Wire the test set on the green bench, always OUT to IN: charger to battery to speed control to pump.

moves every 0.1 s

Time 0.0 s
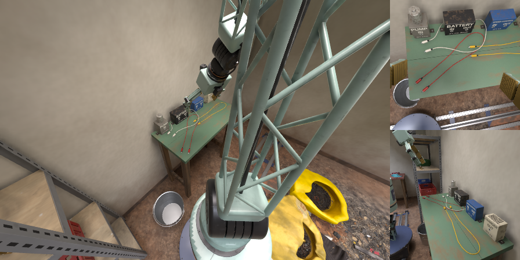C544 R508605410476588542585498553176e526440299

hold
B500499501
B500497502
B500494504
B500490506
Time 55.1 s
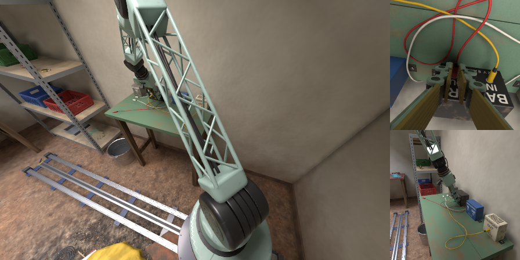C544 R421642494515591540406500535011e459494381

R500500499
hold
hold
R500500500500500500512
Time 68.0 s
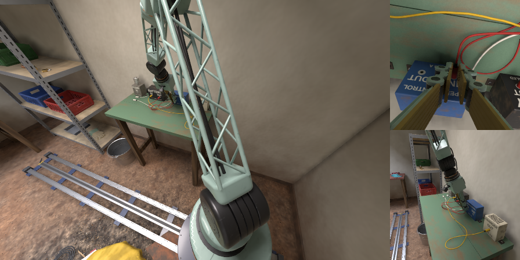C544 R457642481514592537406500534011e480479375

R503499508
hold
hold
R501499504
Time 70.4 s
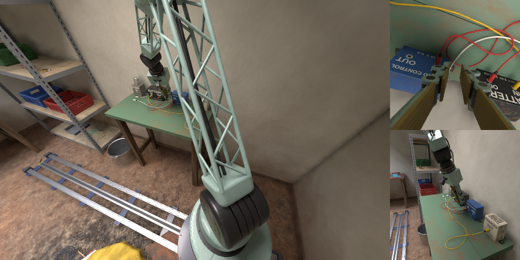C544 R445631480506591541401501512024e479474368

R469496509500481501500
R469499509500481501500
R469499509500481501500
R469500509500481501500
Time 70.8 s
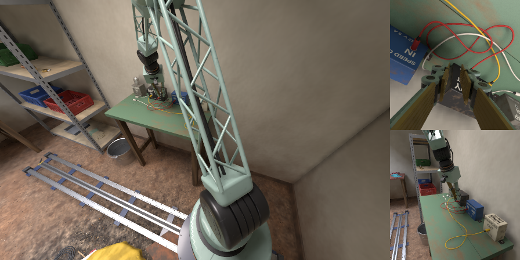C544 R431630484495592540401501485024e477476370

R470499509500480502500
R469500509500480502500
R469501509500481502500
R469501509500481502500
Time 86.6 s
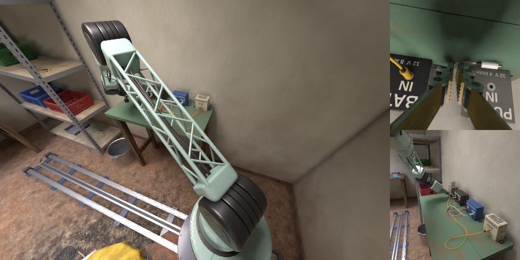C544 R385651514526561575406500533003e426526383

hold
hold
hold
hold
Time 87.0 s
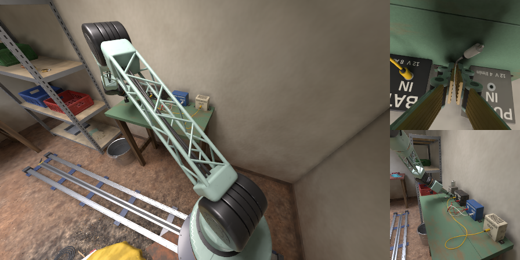C544 R385651514527561575406500534002e426526383

R499500498
R498500496
R496499489
R493497482
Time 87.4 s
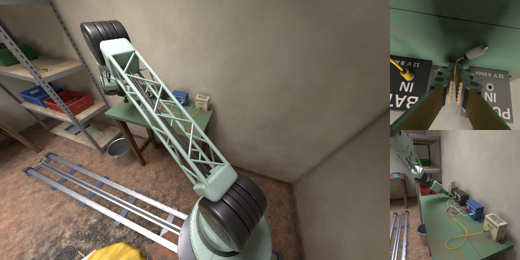C544 R384651512526561575406499534002e426525382

R491496475
R489498472
R489499472
R491500476
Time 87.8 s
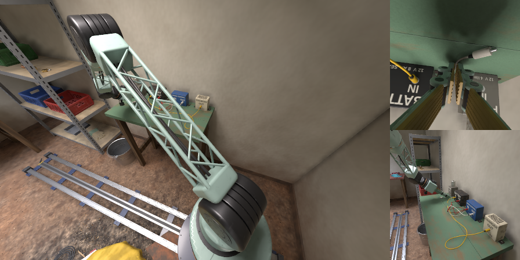C544 R380649501526560575406499533002e423521375

R494501484
R497500492
hold
hold
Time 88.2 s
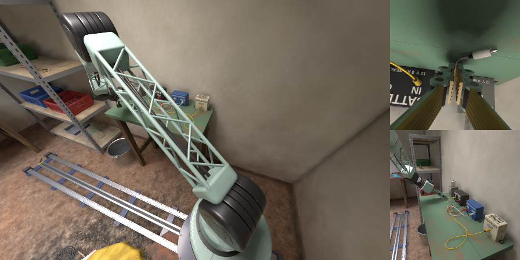C544 R379650496527561575406500534002e421520373

hold
hold
hold
hold
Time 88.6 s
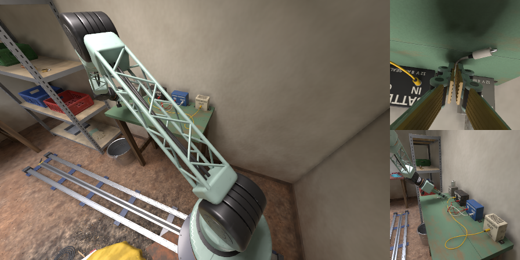C544 R379650496527561575406500534002e421520373

R500500500500500500521
R500500501
hold
R500499500
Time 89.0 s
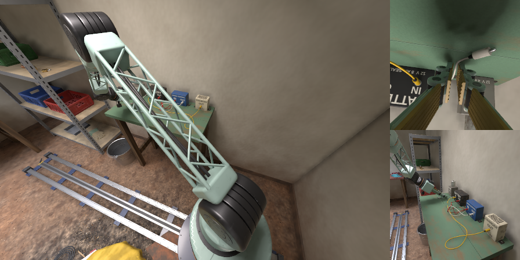C544 R379650496527561575406500534016e421520373

R500499498
R499498497
R497494493
R496490489500499500500
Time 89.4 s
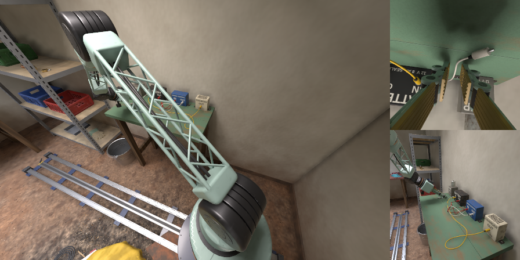C544 R378648495527561575406500534024e421519372

R494487486499496500500
R494487487498492500500
R496489492497487500500
R497491497496484500500
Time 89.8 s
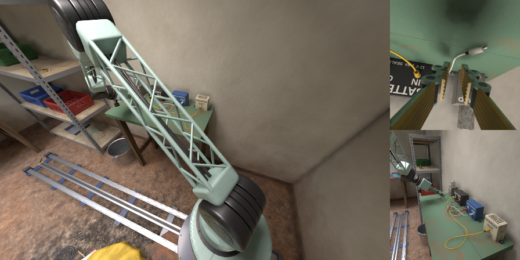C544 R376643490518562576403500523024e425510368

R498494500495482501500
R497494500495480501500
R499495501495480501500
R498497500494480500500
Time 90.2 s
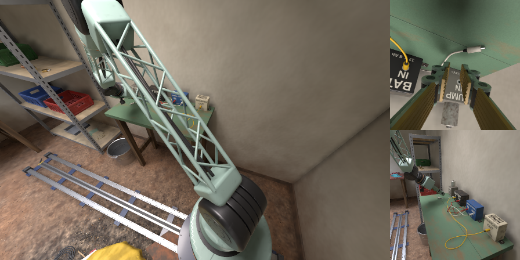C544 R375641490497566575400501496024e435500368

R498497500494480500500
R498498500495480500500
R498498501495480500500
R499499501495480499500
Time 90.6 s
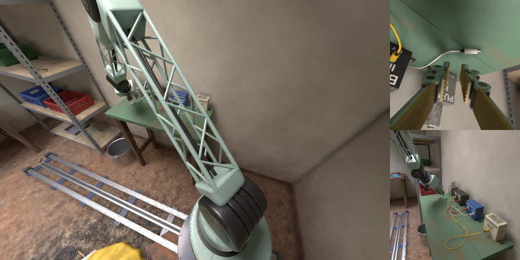C544 R374640490478571567405501468024e445495371

R499498501496481499500
R498498501496483500500
R499499501496486499500
R500498501497489499500
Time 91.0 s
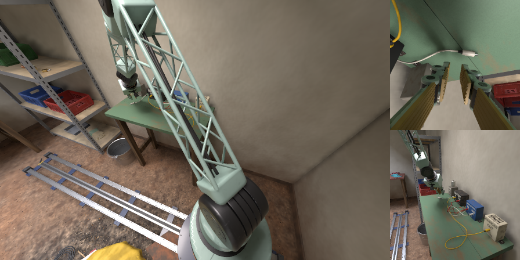C544 R373639490465575557416501446024e453493375

R498498501498491500500
R498498501498492500500
R498499501499492500500
R498497501499492500500
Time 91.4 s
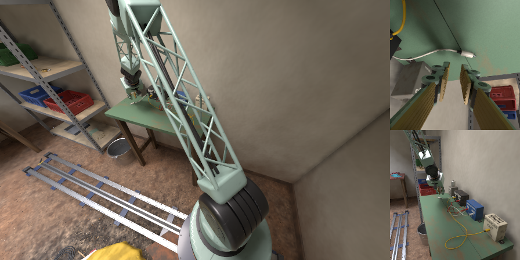C544 R373639490460577550423501436024e456493377

R498498501498488500500
R498497501497483498500
R498497501497480497500
R498496500497480497500
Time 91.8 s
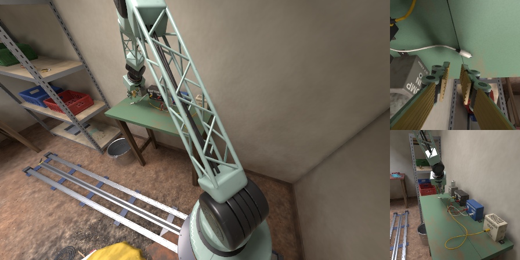C544 R372638490453580538439501421024e460494381

R498496501497480498500
R498496500497480498500
R498497500498480497500
R498497500498480497500
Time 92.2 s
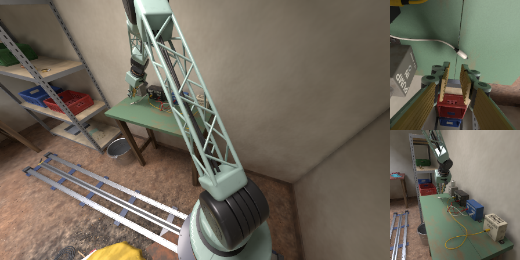C544 R371636489448583521464501407024e463499387

R498497500499481497500
R499498501499481497500
R498497500499481497500
R498497501499481497500
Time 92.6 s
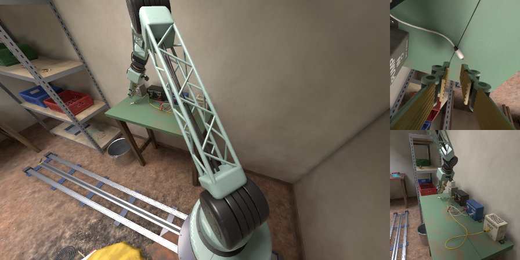C544 R371635490450586505491501400024e463506394

R497497500500480497500
R498497500500480497500
R498497500500481496500
R498498500500482497500
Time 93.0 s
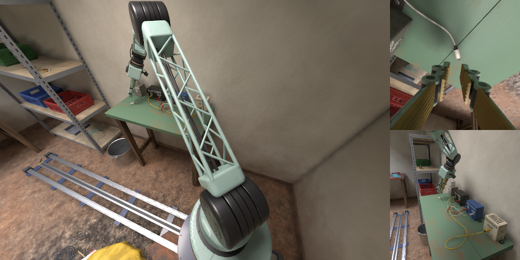C544 R370633490456589491520500402024e460516400

R497498499500484498500
R498499500500488498500
R498499500500493499500
R499500500500497500500
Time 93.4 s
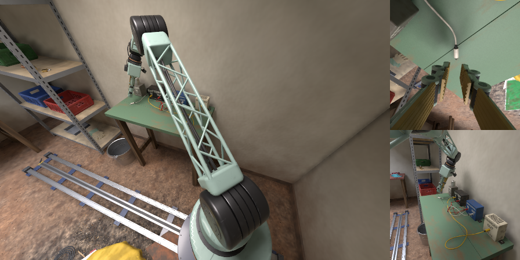C544 R369632490461591484538500407024e457524403

hold
hold
hold
R500502500500500500500
R500506500501498499500
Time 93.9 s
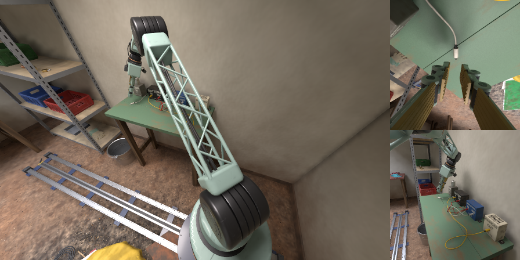C544 R369633490461590483538500408024e457524403

R499517501501496498500
R499527501501493498500
R500534502501492497500
R500531501501493497500
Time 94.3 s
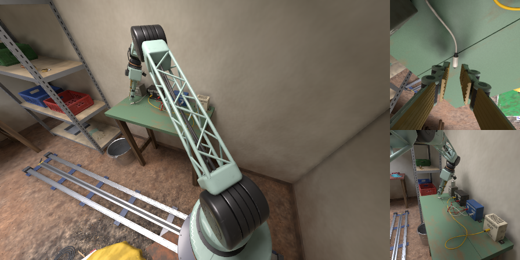C544 R369642490465592481547500412024e454532406

R499524500501495498500
R500517501
R500508501
R500503500501500500500
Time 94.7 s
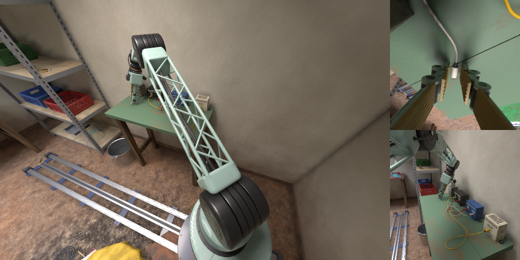C544 R369650490468593480551499414023e452538408

hold
R500501500
R500501500
hold
R500501500500500500490
R500501500500500500490
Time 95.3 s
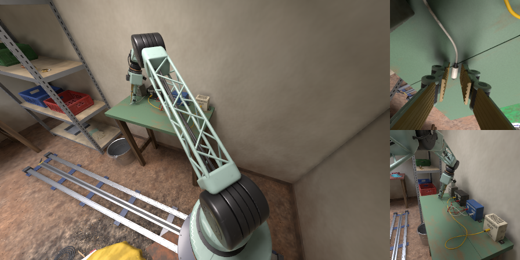C544 R369650490468593481551500414024e452537408

R500501500500500500490
hold
R500501500500500500486
hold
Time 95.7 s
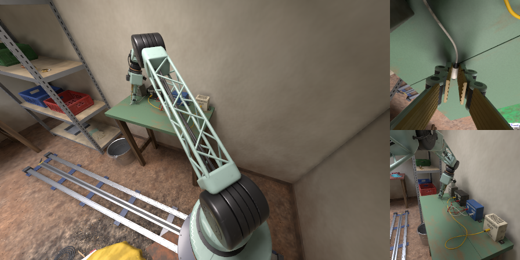C544 R369650490468593481551500414012e452537408

hold
R500500500
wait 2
R500499500
R500497500
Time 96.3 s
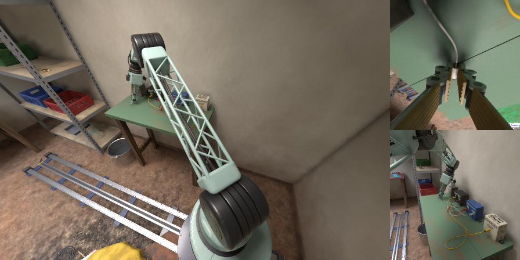C544 R369650490468593481551500414011e452537408

R500491500
R500485500500501501500
R500483500499504504500
R500485500498508506500
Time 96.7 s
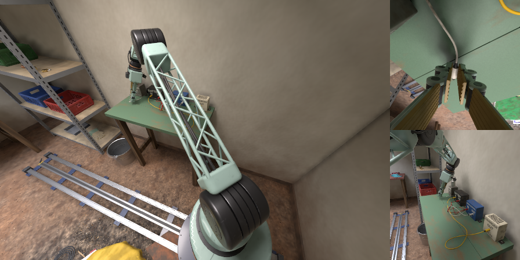C544 R369644490464592482547501412011e453533407

R500490501498512509500
R500493501498514511500
R500496500499516511500
R500496501499517510500
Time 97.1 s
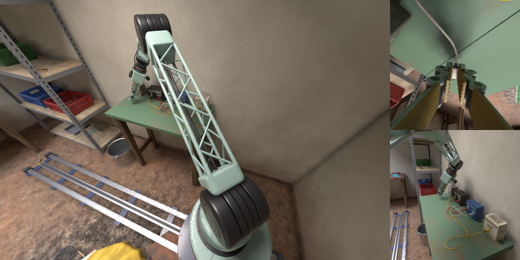C544 R369642490448585489527504404011e460523404

R500496502500518509500
R500497502500518507500
R500496502500518506500
R500495504500519505500
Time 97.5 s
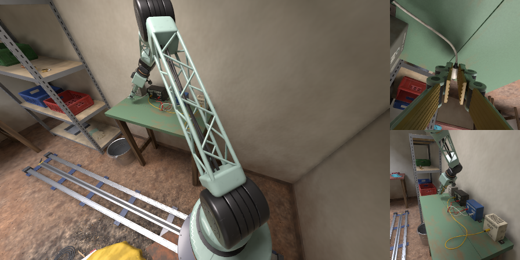C544 R369640492438578504500505400011e465512399

R500496505501519504500
R499496505501519504500
R499496505502519503500
R499497506502520501500
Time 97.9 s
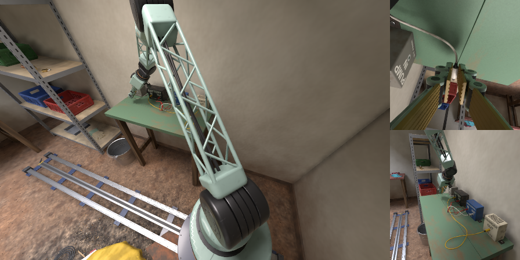C544 R368639494437574523472506404011e465504393

R499497507502520500500
R498497508502520500500
R498497508503520499500
R498499508503520499500
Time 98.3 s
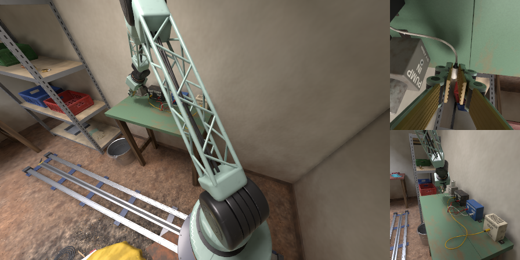C544 R368638497446573542446508416011e461499386

R497499507503520498500
R497498508502520498500
R496499508502520498500
R496499509502520498500
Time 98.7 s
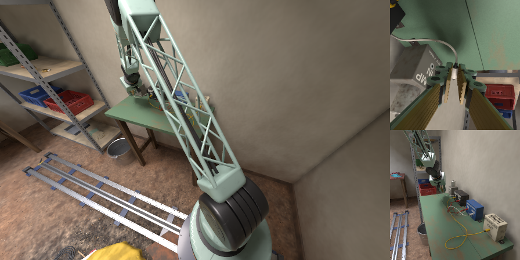C544 R368638500461573556425510435011e453498381

R495499508501520498500
R495499507500520498500
R494499508500520498500
R494499507500521499500
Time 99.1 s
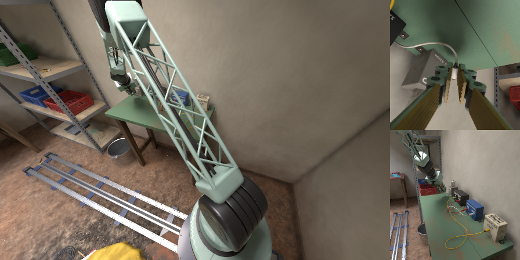C544 R367638503480574564409511459011e444502377

R494499506499520500500
R494499505498520500500
R494501504497519500500
R494500503496519501500
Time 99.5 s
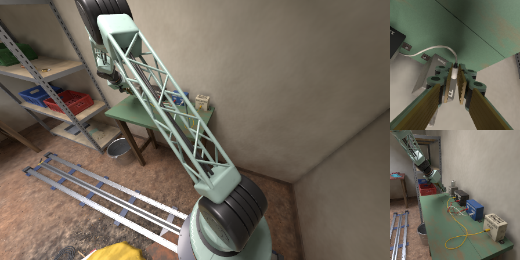C544 R365638505498578563401509486011e435509377

R495500503495519502500
R495501502494518503500
R496502501493517503500
R498502501492517504500
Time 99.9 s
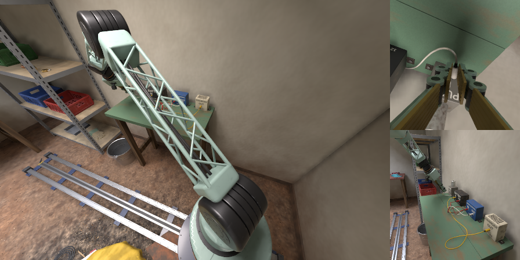C544 R363638505511584553401505512011e429519380

R499502501491516505500
R499502502491515505500
R500504504492513505500
R501507507493510504500
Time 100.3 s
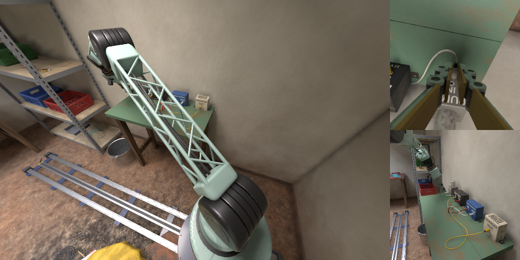C544 R363639506515591539406501533011e427531386

R504507510496506503500
R505507512498502502500
R503505509
R501503505
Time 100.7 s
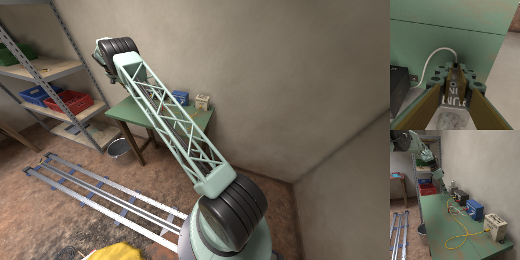C544 R365642510514592535407500536011e428539392

hold
hold
hold
hold
R500500501
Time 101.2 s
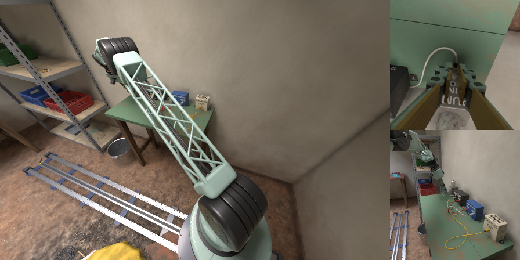C544 R365642510514592536407500536011e428538391

R501499503
R502499505
R503500505
R502501505
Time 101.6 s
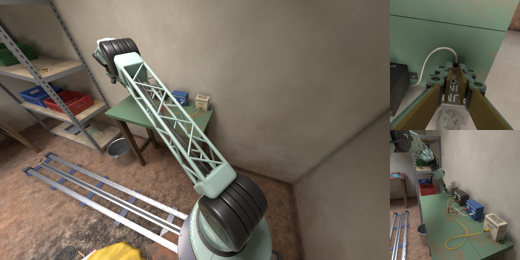C544 R365642511514592536407500536011e428540393

R502500505
R502500506
R502500506
R502500505
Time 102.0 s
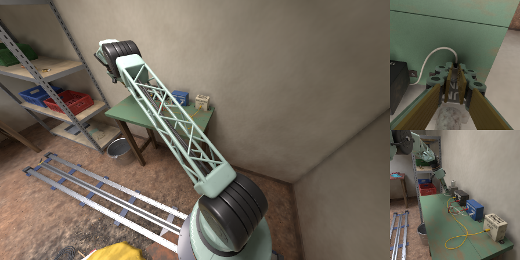C544 R366642513514592535407500536011e428542394

R502499506
R502499507
R503499508
R503499509
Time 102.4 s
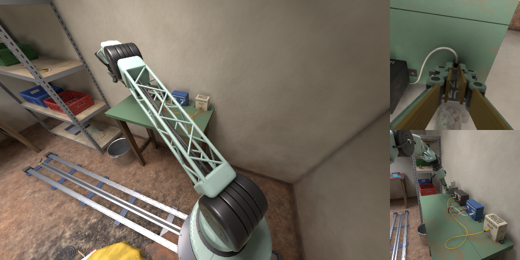C544 R367642515514593535407500536011e429544395

R503499509
R503499508
hold
hold
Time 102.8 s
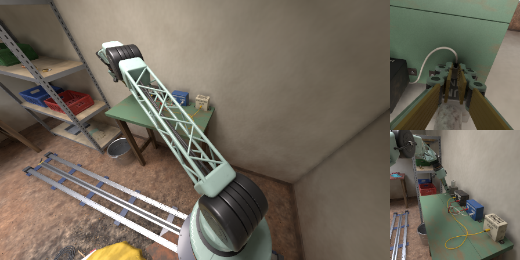C544 R367642516514593534407500536011e429545396

R501499504
R500500500
R500500499
R500500499
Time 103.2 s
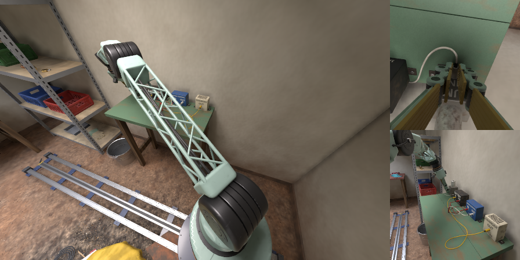C544 R366642515514592537407500536011e429542395

hold
hold
R501499500500501500540
R501499500500501500540
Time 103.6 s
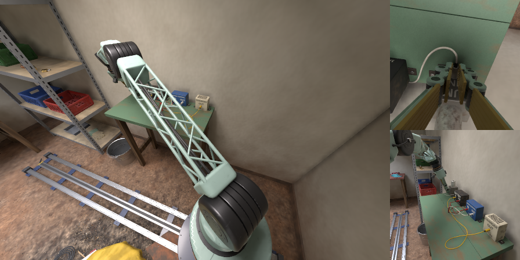C544 R366642515514592536407500536012e429543395

R501499500500501500540
R500499500500500500538
hold
R499497499
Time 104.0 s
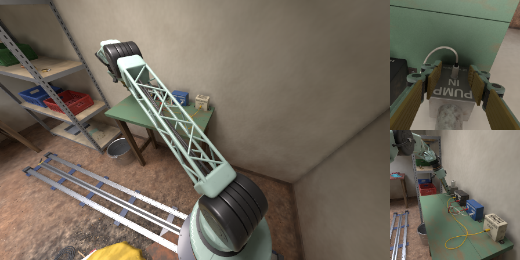C544 R367642515514592536407500536060e429543395

R499491496
R499484493
R501475488
R505470482
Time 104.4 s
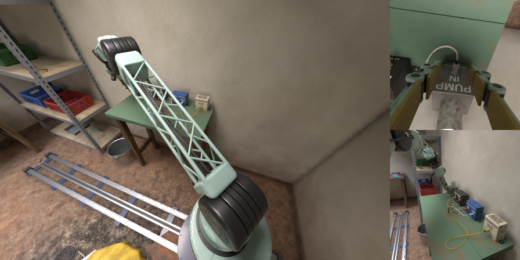C544 R366636512513592536407499536060e430537392

R511462476
R516459473
R520459470
R520459469
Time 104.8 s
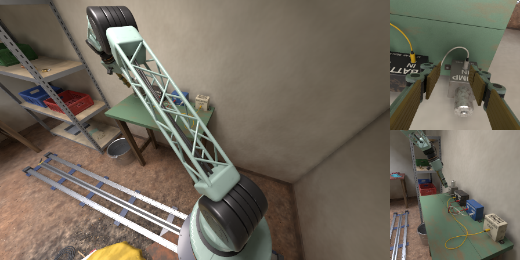C544 R372619501513592537407499536060e436514382

R520458469
R520458470
R521458469
R520458469
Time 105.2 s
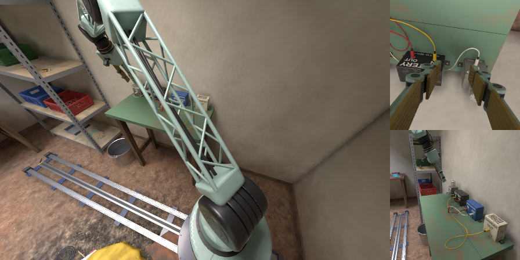C544 R381602488512592538407498536060e445494370

R520459469
R519462471
R516468476
R511475482
